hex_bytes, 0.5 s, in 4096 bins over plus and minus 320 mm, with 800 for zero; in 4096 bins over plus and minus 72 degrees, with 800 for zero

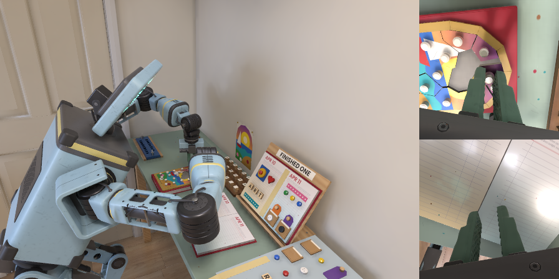R -6 687 884, 0 100 0, 83 0 -55, 21. L -77 693 1210, -1 100 0, 99 1 11, 11. Base. Camera 769, 0 42 91, 100 -1 0

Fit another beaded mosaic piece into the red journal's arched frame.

800800800800800800CFF7C880685B7F97FF7A7EE6800800800
